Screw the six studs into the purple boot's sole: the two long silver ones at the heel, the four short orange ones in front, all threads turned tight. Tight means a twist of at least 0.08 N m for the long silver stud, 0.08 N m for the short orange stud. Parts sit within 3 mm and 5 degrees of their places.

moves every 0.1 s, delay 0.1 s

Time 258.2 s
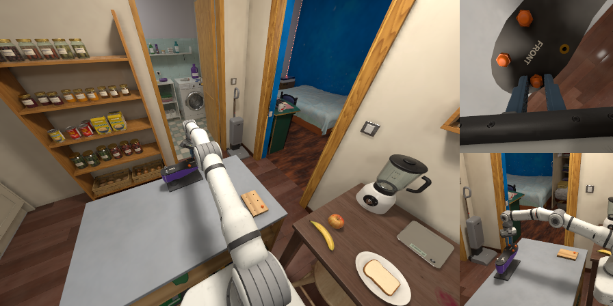C537 R444659445500600500405500531017e481588360

hold
hold
R500500500500525500500
R500500500500550500500
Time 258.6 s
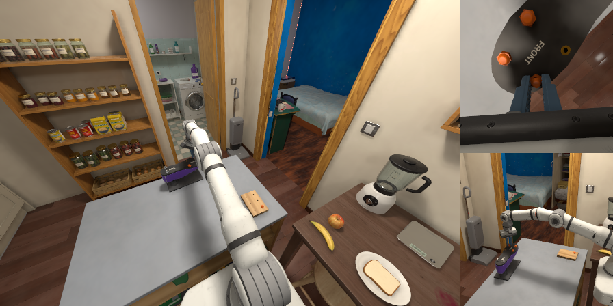C537 R444659445500600500405500533015e481588361

R500500500500560500500
R500500500500561500500
R500500500500561499500
R500500500500561499500
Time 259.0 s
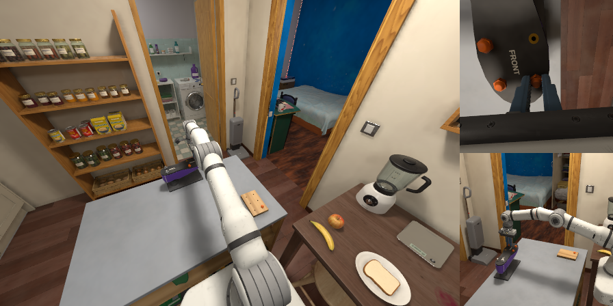C537 R444659445499600500464500593015e481587361

R500500500500561499500
R500500501500562500500
R500500501501562500500
R500500501501561499500
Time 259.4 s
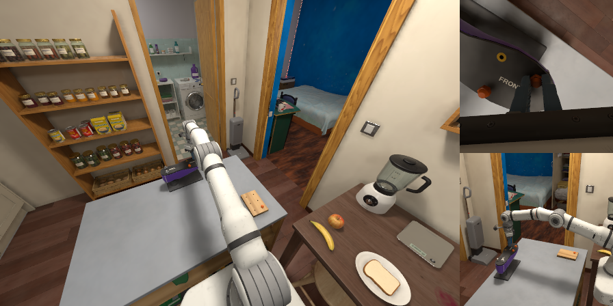C537 R444659445500600500551500586015e481588361

R500500501500561499500
R500500501500561500500
R500500501501562500500
R500500501501562499500
